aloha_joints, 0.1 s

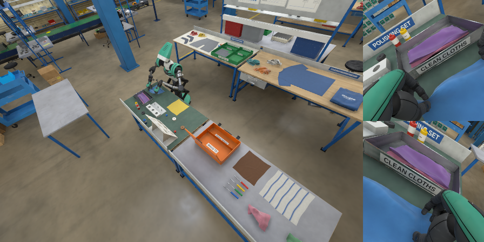R joints 39 43 -46 126 27 -80 60, 473 -87 15, 0 18 -98, 100 3 0, 23, tips 15 20 124, 15 73 125, 6 43 74, -10 40 66, -22 39 59. L joints 39 45 -40 130 31 -83 57, 465 102 48, 0 -17 -98, -100 5 -1, 0, tips 15 -39 124, 16 -54 124, 6 -45 62, -10 -43 56, -22 -42 51. Torso joints 198. Base. Camera 1298 1946 1656, -35 -53 -78, -74 66 -12
[0.680, 0.778, -0.706, 2.270, 0.543, -1.452, 0.997, 0.00, 0.015, -0.039, 0.124, 0.016, -0.054, 0.124, 0.006, -0.045, 0.062, -0.010, -0.043, 0.056, -0.022, -0.042, 0.051, 0.685, 0.743, -0.800, 2.193, 0.463, -1.389, 1.045, 0.24, 0.015, 0.020, 0.124, 0.015, 0.073, 0.125, 0.006, 0.043, 0.074, -0.010, 0.040, 0.066, -0.022, 0.039, 0.059, 0.198, 0.000, 0.000, 0.000]

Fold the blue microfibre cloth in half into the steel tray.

[0.683, 0.777, -0.706, 2.266, 0.544, -1.452, 0.996, 0.00, 0.016, -0.046, 0.121, 0.018, -0.048, 0.122, 0.006, -0.045, 0.062, -0.010, -0.043, 0.055, -0.022, -0.042, 0.051, 0.681, 0.741, -0.805, 2.185, 0.457, -1.381, 1.046, 0.07, 0.015, 0.029, 0.125, 0.015, 0.072, 0.126, 0.006, 0.043, 0.074, -0.010, 0.040, 0.066, -0.021, 0.039, 0.059, 0.198, 0.000, 0.000, 0.000]
